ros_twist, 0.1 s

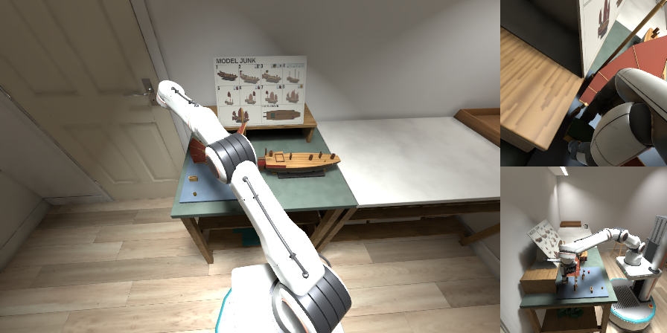R 731 247 70, 9 13 -99, -6 -99 -14, 12, tips 21 43 176, 22 89 177, 9 64 89, -14 61 80, -31 58 74. Base. Head -8 47. Camera 21 147 648, 67 -10 -73, -14 -99 0

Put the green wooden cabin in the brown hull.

twist: {linear: {x: -0.005, y: -0.003, z: 0.098}, angular: {x: 0.00, y: 0.00, z: 0.00}}
gripper: {position: 0.000}
thumb: {thumb_x: 0.000, thumb_y: 0.000, thumb_z: 0.000}
index: {index_x: 0.000, index_y: 0.000, index_z: 0.000}
middle: {middle_x: 0.000, middle_y: 0.000, middle_z: 0.000}
ring: {ring_x: 0.000, ring_y: 0.000, ring_z: 0.000}
little: {little_x: 0.000, little_y: 0.000, little_z: 0.000}
cmd_vel: {linear: {x: 0.000, y: 0.000}, angular: {z: 0.00}}
head: {pan: 0.00, tilt: 0.00}
